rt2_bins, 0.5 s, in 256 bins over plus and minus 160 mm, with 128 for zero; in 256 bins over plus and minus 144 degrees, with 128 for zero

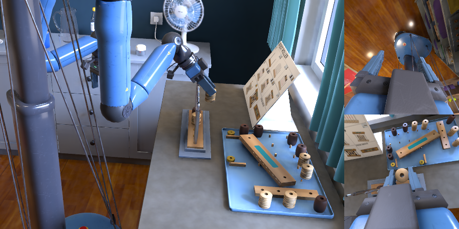R 461 -228 236, 52 -42 -74, -63 -77 0, 36. L 256 233 106, 0 0 -100, 10 -100 0, 94. Base. Camera -476 -1188 832, 55 69 -47, 80 -60 4

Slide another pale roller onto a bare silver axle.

0 130 175 132 129 129 127 183 128 128 128 128 128 128 0 128 128 128
